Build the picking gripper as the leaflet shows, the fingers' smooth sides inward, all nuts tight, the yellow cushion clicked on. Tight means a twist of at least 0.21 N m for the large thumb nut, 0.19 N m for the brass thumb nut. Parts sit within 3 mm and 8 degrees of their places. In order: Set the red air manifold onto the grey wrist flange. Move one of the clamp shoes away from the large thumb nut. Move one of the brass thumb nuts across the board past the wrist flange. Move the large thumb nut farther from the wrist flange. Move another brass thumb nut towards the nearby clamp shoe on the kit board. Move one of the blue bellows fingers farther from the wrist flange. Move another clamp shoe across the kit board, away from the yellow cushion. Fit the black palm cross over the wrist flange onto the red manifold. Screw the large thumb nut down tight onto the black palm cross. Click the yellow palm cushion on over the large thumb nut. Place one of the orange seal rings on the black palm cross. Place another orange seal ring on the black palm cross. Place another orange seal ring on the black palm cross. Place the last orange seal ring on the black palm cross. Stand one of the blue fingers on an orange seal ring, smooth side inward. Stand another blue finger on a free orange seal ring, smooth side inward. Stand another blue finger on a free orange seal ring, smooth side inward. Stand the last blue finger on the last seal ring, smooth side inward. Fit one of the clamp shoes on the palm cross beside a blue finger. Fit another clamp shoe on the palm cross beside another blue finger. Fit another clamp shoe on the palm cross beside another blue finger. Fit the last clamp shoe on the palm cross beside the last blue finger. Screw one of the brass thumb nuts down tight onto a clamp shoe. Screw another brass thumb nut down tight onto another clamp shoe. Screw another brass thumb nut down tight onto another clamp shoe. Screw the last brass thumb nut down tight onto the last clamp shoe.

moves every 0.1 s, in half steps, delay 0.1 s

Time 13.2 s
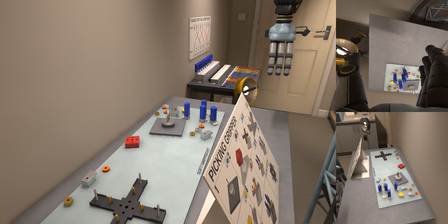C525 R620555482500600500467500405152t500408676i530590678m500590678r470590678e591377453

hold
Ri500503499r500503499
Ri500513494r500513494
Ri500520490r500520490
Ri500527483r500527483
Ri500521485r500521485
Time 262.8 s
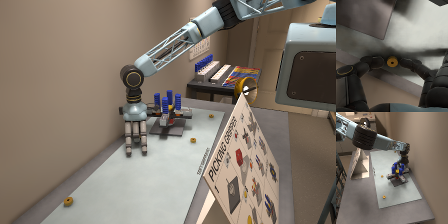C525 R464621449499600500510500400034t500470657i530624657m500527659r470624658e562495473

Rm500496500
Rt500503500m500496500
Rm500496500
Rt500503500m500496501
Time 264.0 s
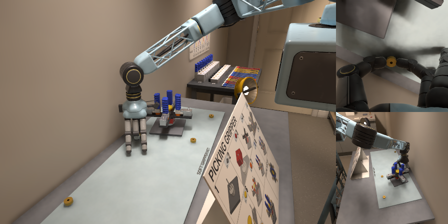C525 R464617449499600500510500400020t500476657i530616664m500519659r470616665e562493473

R500430500t500503499i500492505e513458505
R501426503i500492505e511454504
R506426513498508499500i500494504m500495498r500504497e520452505
R511430525498518499500i500494503e526458506
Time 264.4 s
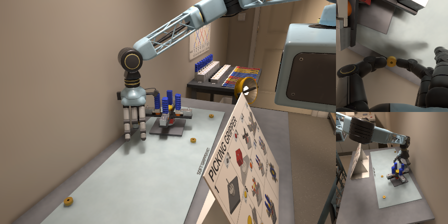C525 R464603449499600500509500400019t500476657i530606670m500519660r470606672e565484474

R517438542498528499500e535464504
R523448555500536500500e539470505
R526456562500540500500i500498501e542476504
R528462563500542500500e540480503
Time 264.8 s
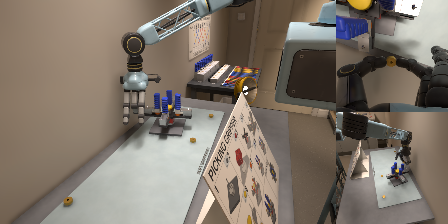C525 R468591458499600500488500401019t500476657i530601673m500519660r470606672e572476475

R526472562498542499500e534482502
R525478559499540497500e530486501
R520484549501532498500
R515488537500524500500
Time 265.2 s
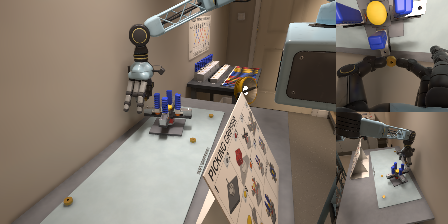C525 R473585471500600500460500408019t500476657i530600674m500519660r470606672e579472476

R508494519500512500500
hold
hold
R501514498
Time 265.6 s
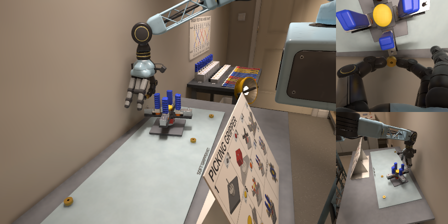C525 R475584474500600500453500412019t500476657i530600674m500519660r470606672e582471476

R501526498
R499536497e497524501
R497534498e497526501
R499528497e497520501
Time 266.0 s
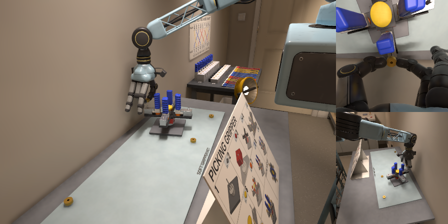C525 R475590474500600500453500412019t500476657i530600674m500519660r470606672e581474476

R500518500e497512501
R501518498
R501518498
R500512500
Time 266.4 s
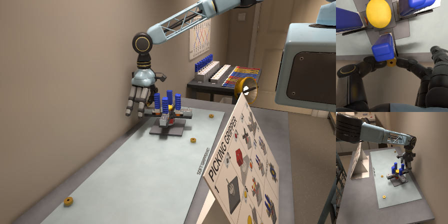C525 R475594474500600500453500412019t500476657i530600674m500519660r470606672e580477476

R500508500
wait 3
Rt500501500m500497499r500503498
R500498500t500499500m500499500r500501500
Rm500501500
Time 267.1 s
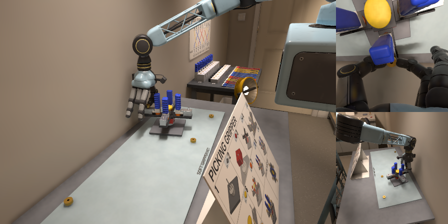C525 R475595474500600500453500412019t500476657i530600674m500519660r470605672e579478476

Rt500499500
R500502500t500499500m500501500r500499500
R502502501t500498500i500502499m500502500r500499500
R512502496t500497500m500503500r500498501
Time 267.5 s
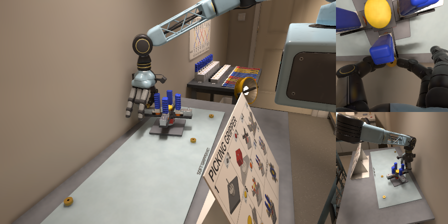C525 R475595474500600500453500412022t500475658i530600674m500520660r470606672e579478476

R524502491t500498500e521498503
R524500498t500499500e525500501
R512500512t500501500i500508496r500506497
R480500525i500515491r500513491
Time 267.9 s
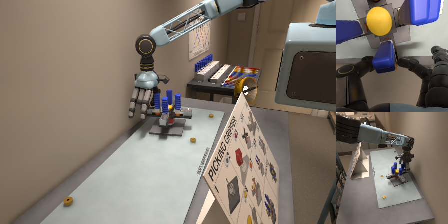C525 R478596473500600500453500412027t500473657i530601673m500523660r470604672e583478476

R454500526i500515490r500515489e459512499
R450500510e457512498
R471502483e473506498
R513498463i500504497r500503497e509494501
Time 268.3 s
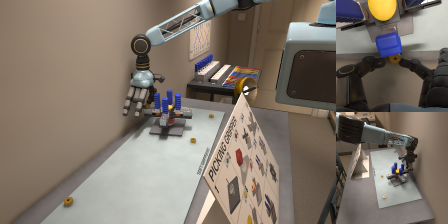C525 R472596477500600500453500412028t500474657i530617663m500525660r470618662e577480476

R544496466i500505496r500504497e538486502
R549500492t500501500e543492502
R529502517
R486500536i500501499r500501499
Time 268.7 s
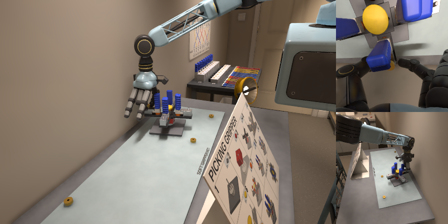C525 R478596472500600500453500412028t500473658i530623659m500524660r470623658e582478476

R457502533i500501498e459514499
R452500511i500502498
R472500481i500504497
R513498463i500503497
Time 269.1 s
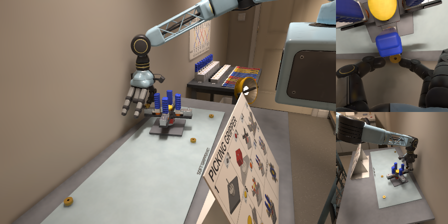C525 R472596477500600500453500412028t500474658i530621661m500525660r470624658e577480476

R544498466i500502498e536492503
R548500494i500501499
R527500516
R487500534
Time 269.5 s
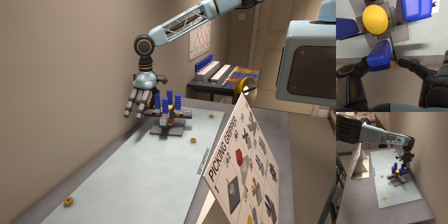C525 R477595472500600500453500412028t500473658i530624657m500524660r470624657e582478476

R457500533e466514498
R453500509e461514500
R474502482e473504498
R512498465e504492500
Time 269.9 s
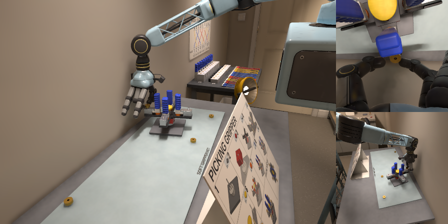C525 R472596477500600500453500412028t500473658i530624657m500525660r470624657e577480476

R543498467e536492503
R549500492
R527500516
R487502534
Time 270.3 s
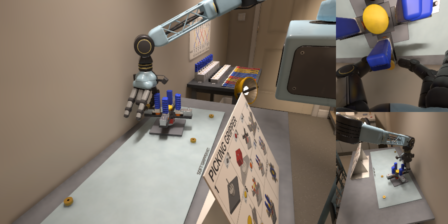C525 R477595472500600500453500412028t500473658i530624657m500524660r470624657e582478476

R457500533e462510498
R453500509e457514498
R471500483e473506498
R512496465e504494500
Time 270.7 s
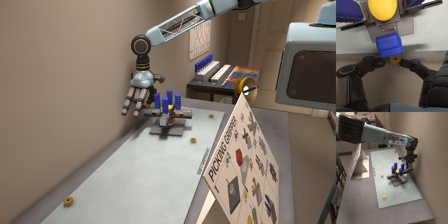C525 R472596477500600500453500412028t500473658i530624657m500525660r470624657e577479476

R544498466e540490503
R549500492
R527502516
R487502534
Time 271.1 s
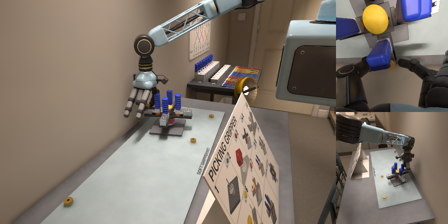C525 R477595472500600500453500412028t500473658i530624657m500524660r470624657e582478476

R457500533e462510498
R454498510e457512498
R474500482e477510500
R513498463
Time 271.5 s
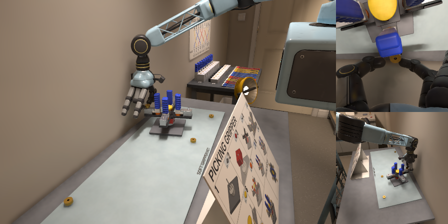C525 R472596477500600500453500412028t500473658i530624657m500525660r470624657e577479476

R544500466
R546500493e538490502
R527500516e530504501
R488500535e492512502
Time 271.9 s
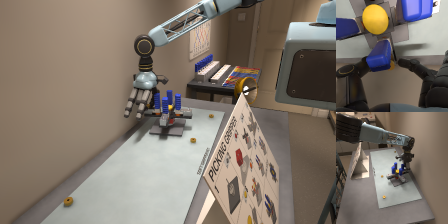C525 R477596472500600500453500412028t500473658i530624657m500524660r470624657e581477476

R457500533e463514499
R452500511
R472502481
R513498463
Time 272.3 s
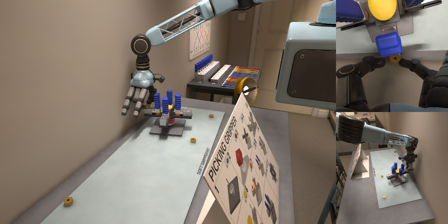C525 R472596477500600500453500412028t500473658i530624657m500525660r470624657e577480476

R543498467e536488505
R548500494e544494505
R529500517e530500501
R486498536e493506500
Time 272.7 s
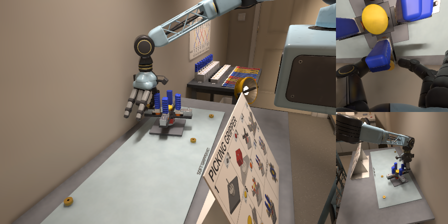C525 R477596472500600500453500412028t500473658i530624657m500524660r470624657e582478476

R459504534e462518501
R461500526m500498500
R483502513m500496499
hold
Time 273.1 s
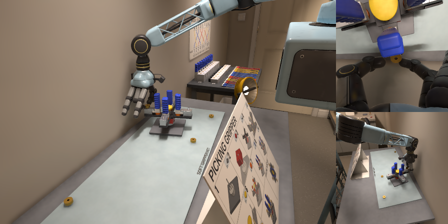C525 R472596478500600500453500412028t500473658i530624657m500525661r470624657e578479476

hold
Rm500500499
hold
R496498491m500501500
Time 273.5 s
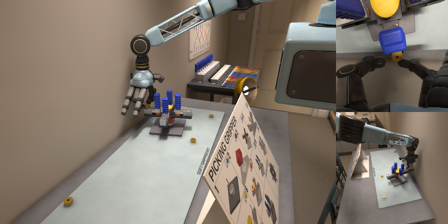C525 R472596478500600500453500412026t500474658i530624657m500524660r470624657e577479476

R487500476
R498500464
R531500460e522492502
R549498480e544496505
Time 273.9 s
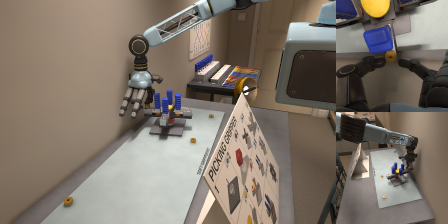C525 R471596474500600500453500412027t500474658i530624657m500524660r470624657e576478476

R542500504e539500505
R509500528e512506503
R469500537e475510499
R452500522e456510499
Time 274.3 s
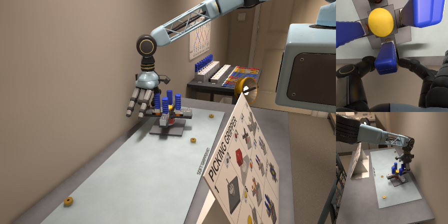C525 R478596474500600500453500412028t500473658i530624657m500525660r470624657e583478476

R459502494m500496499e460508497
R491500472m500497499
R533498461
R549498480e544486505
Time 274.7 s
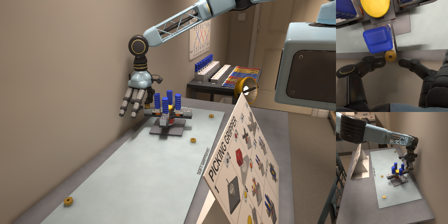C525 R471596474500600500453500412027t500474658i530624657m500525660r470624657e576479476

R542500504e539498505
R509500528e509508501
R469500537e475510499
R450500521e456512499
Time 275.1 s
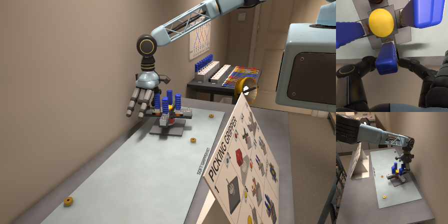C525 R478596474500600500453500412027t500473658i530624657m500524660r470624657e583478476

R458502496
R491500472
R533498461e527490502
R549498480
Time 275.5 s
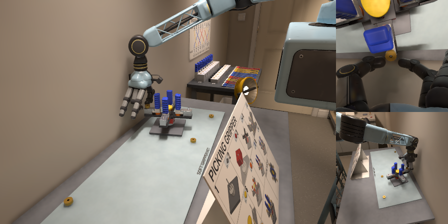C525 R471596474500600500453500412027t500473658i530624657m500524660r470624657e576479476

R542500504
R507500527
R469502537e475514499
R452500522
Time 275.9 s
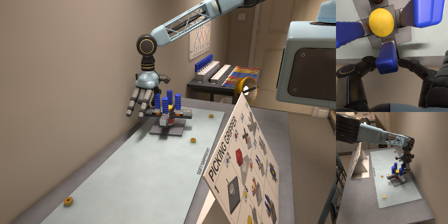C525 R478596474500600500453500412028t500473658i530624657m500524660r470624657e582477476

R458500496
R491498472
R531500460e522492502
R550500479e547494503
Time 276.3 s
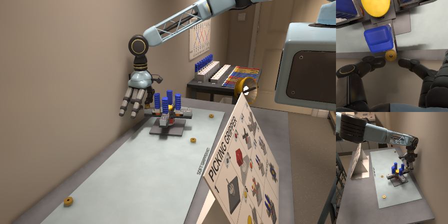C525 R471596474500600500453500412027t500473658i530624657m500524660r470624657e576478476

R542500504e539498505
R509500528e510502503
R468496539e475506499
R452502522e459516499
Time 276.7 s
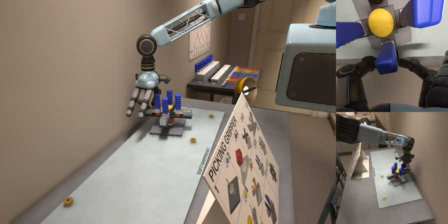C525 R478595474500600500453500412028t500473658i530624657m500524660r470624657e582477476

R458500496
R492502470
R531500460e523490504
R549498480e544490505
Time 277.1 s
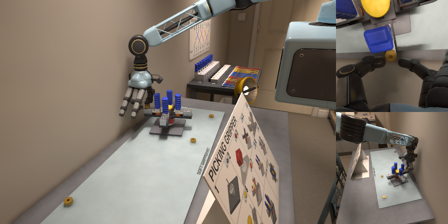C525 R471596474500600500453500412027t500473658i530624657m500524660r470624657e576479476

R542500504e539496505
R508498530e510500503
R469504537e475514499
R452498522e459514499
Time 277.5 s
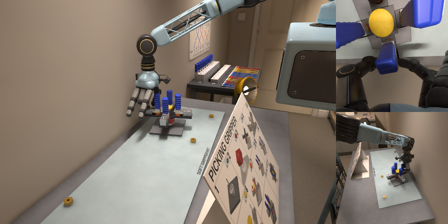C525 R478596474500600500453500412027t500473658i530624657m500524660r470624657e582477476

R458498496
R492502470
R530500462
R549498480e543486502
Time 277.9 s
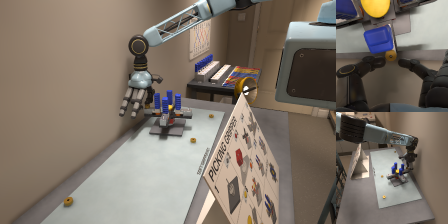C525 R471596474500600500453500412027t500473658i530624657m500524660r470624657e576479476

R542500504e539498505
R509500528e509506501
R468498539e475510499
R450500521e457510498
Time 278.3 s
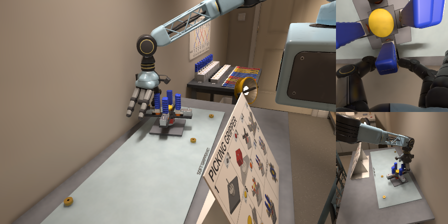C525 R478596474500600500453500412028t500473658i530624657m500524660r470624657e582477476

R458502496e461506500
R491500472e491498499
R531498460e527494502
R549498480
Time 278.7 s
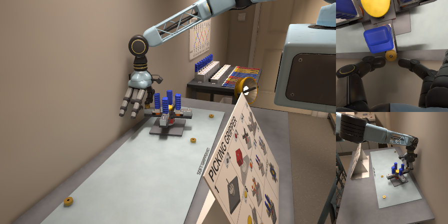C525 R471596474500600500453500412027t500473658i530624657m500524660r470624657e576478476

R542500504
R509500528
R469502537e475512499
R457502530e462514498
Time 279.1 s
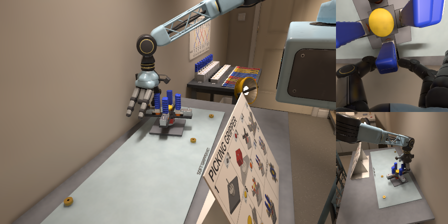C525 R478595474500600500453500412028t500473658i530624657m500524660r470624657e582477476

R470502519e475512499
Re494502499
Rm500499500
R501500498
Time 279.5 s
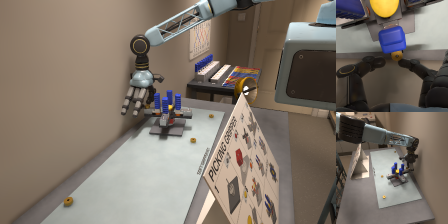C525 R472596478500600500453500412027t500473658i530624657m500524660r470624657e577479476

hold
R496498491
R489500475
R501500463e500496500
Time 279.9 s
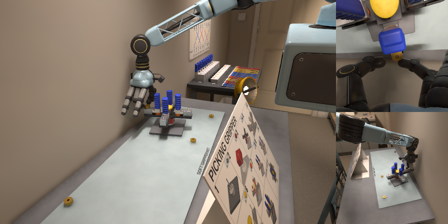C525 R472596478500600500453500412027t500474658i530624657m500524660r470624657e577478476

R532500461e527494505
R551498481e543490502
R542500504e534494502
R506500529e509502501
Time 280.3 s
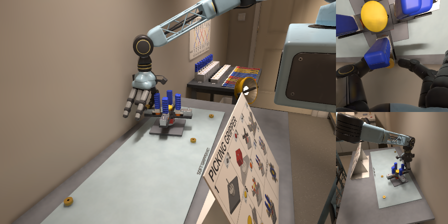C525 R477596471500600500453500412028t500472659i530624657m500524660r470624657e581477476

R469500537e475510499
R453502521e459516499
R458500496
R491500472
